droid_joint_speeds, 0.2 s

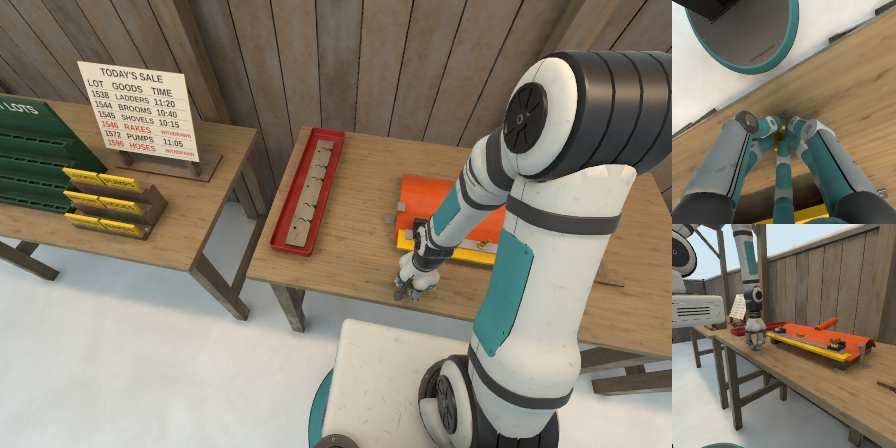R joints -10 28 143 0 8 4, 357 55 16, 0 0 -100, 99 12 0, 9, tips 0 -18 147, 10 -5 147, 5 7 146, -7 9 147, -18 -5 146. Torso joints 751. Base. Camera 9 201 833, 52 10 -85, 20 -98 0

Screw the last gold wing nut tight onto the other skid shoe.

[0.01, -0.05, 0.01, 0.00, 0.05, -0.01, 1.00, 0.000, 0.000, 0.000, 0.000, 0.000, 0.000, 0.000, 0.000, 0.000, 0.000, 0.000, 0.000, 0.000, 0.000, 0.000, 0.000, 0.000, 0.000, 0.00]
